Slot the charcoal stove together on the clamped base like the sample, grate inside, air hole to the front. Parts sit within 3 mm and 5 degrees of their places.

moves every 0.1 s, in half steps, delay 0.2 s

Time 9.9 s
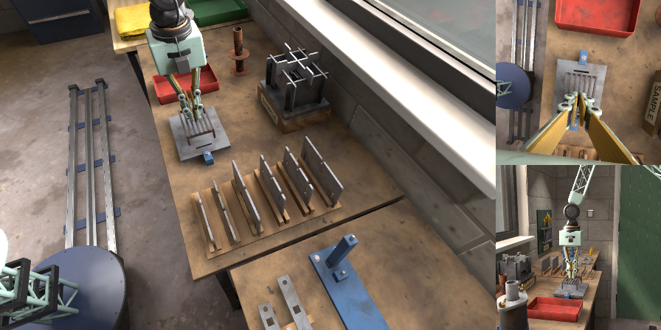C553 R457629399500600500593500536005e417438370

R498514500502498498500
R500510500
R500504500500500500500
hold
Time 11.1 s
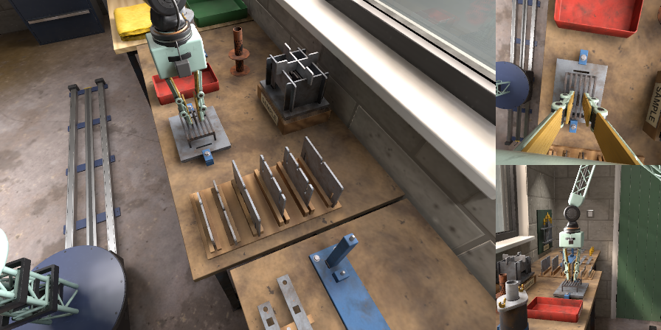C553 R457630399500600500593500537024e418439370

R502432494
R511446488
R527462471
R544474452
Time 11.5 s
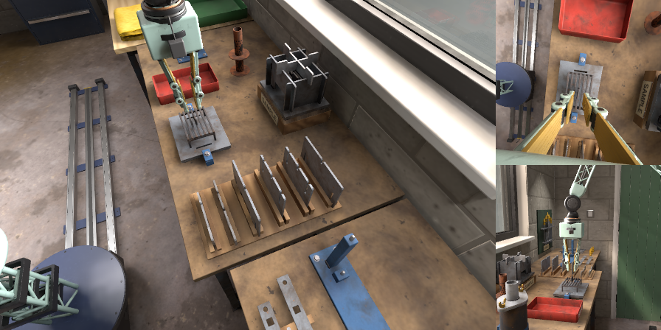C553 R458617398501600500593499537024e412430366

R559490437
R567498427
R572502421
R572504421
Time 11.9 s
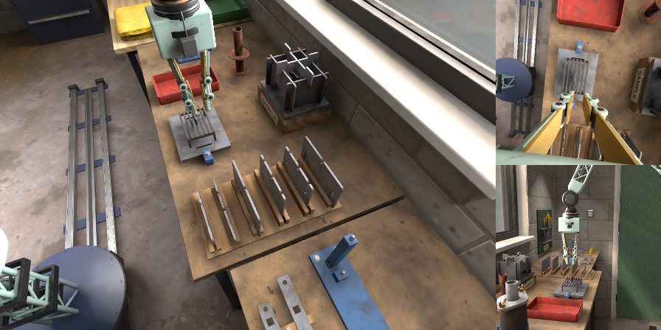C553 R468613387500600501593500537024e414427357

R572504423
R572504421
R574504421
R572504421
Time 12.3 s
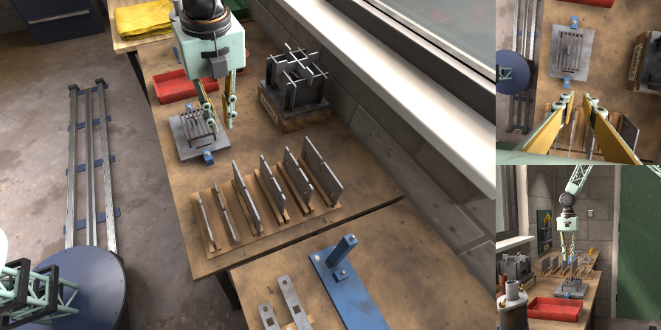C553 R482613372499600501593501537024e424430345

R572504423
R570504423
R565504429
R559504435
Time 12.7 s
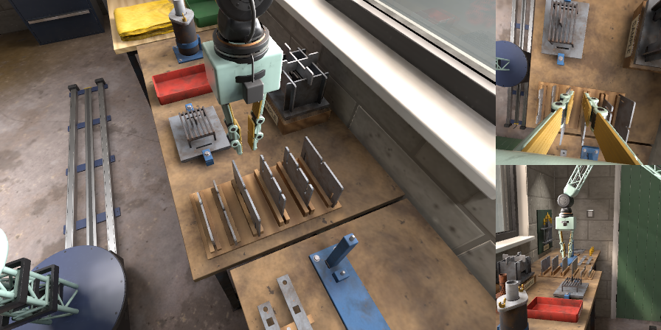C553 R499614353499600501593501537024e432434333

R548502448
R536500464
R521500479
R511502488
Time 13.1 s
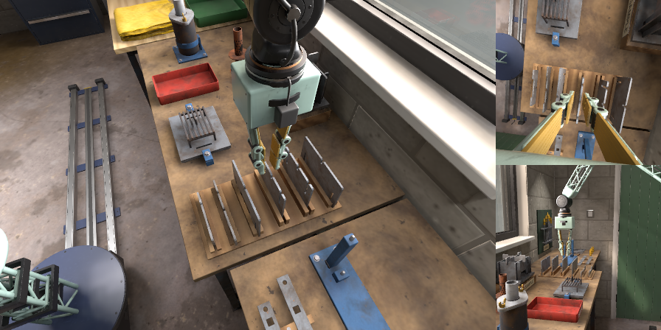C553 R511614340499600501593501537024e438439323

R504502494
hold
hold
hold
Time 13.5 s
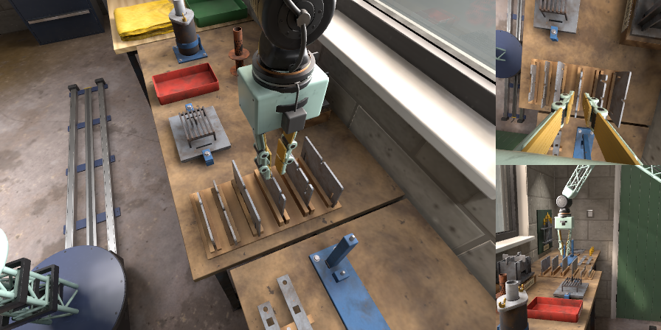C553 R514615338500600500593500537024e440440321

R500508502
R500520502
R500536502500502500500
R500544500
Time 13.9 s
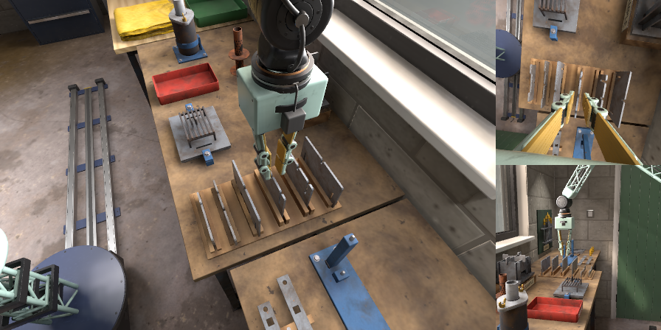C553 R514616338500600500593500537024e440440322

R500542500
R500534500
R500522500
R500514500
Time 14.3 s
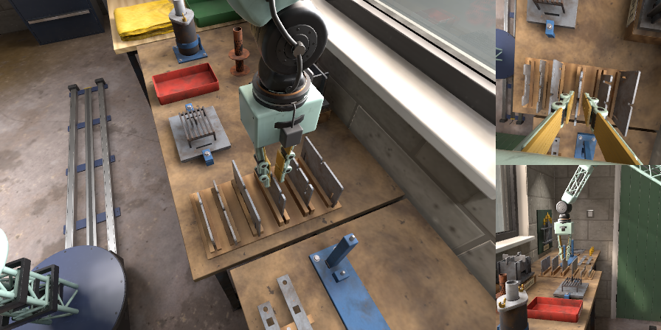C553 R514625338500600500593500536024e444445323

R500508500
hold
hold
R498500500500500500476
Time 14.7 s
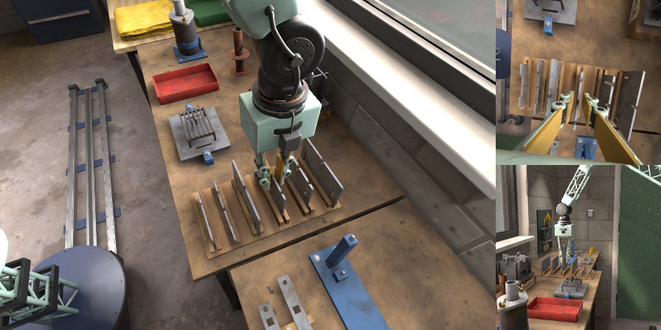C553 R514627338500600500593500536024e445448323

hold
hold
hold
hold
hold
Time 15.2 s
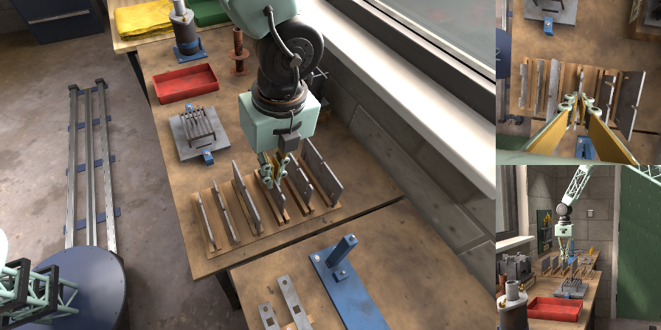C553 R513627338500600500593500536004e445448323

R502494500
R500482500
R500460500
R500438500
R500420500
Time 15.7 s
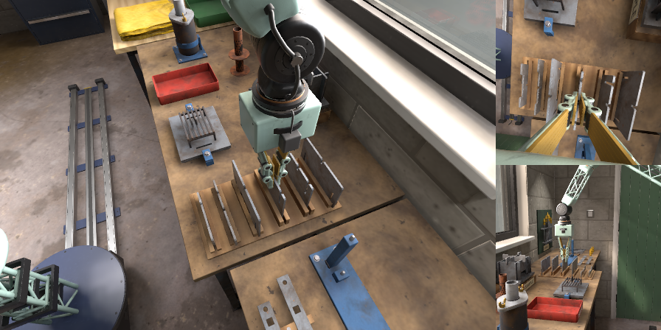C553 R513626338500600500593500536004e445447323

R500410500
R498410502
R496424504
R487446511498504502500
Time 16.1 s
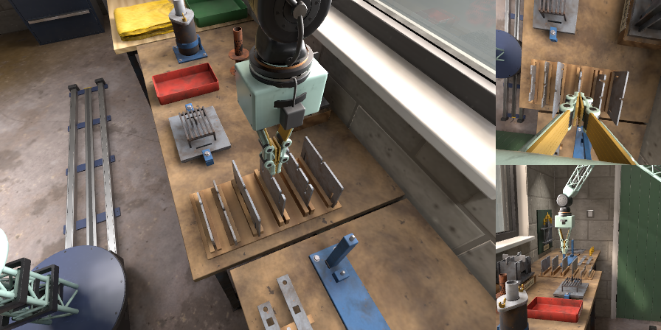C553 R513610338501600500593499536000e437436321

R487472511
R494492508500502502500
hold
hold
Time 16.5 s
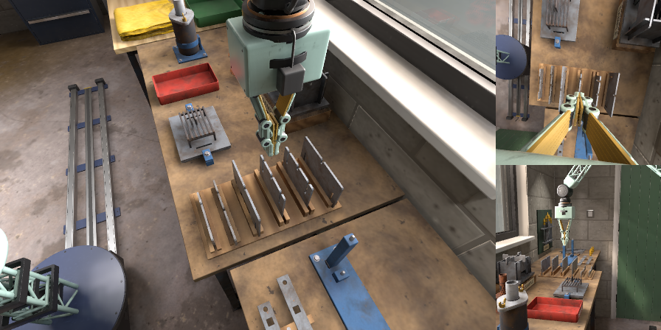C553 R511597340501600500594499534000e430428321

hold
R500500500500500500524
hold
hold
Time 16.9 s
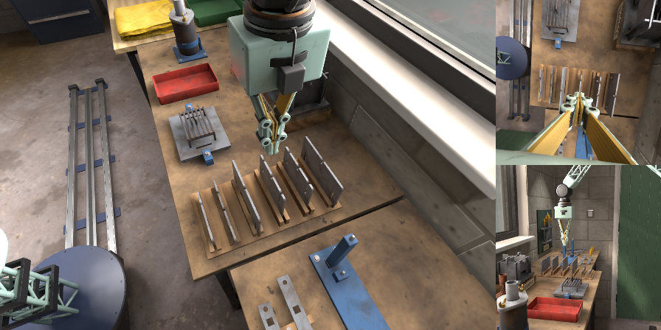C553 R511597340500600500594500534000e431429321

hold
hold
hold
R500504500
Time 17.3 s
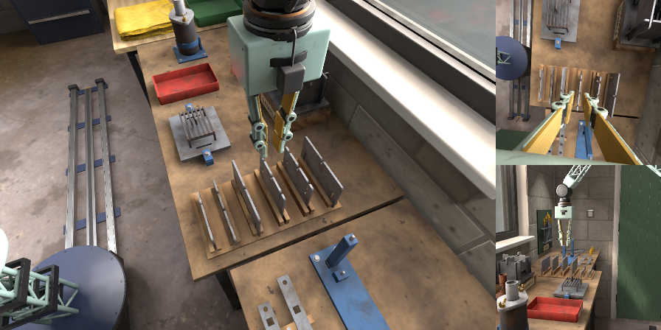C553 R511597340500600500594500534024e431429321

R502516498
R504534496
R508562494500498500500
R510582492500496500500
R508590492
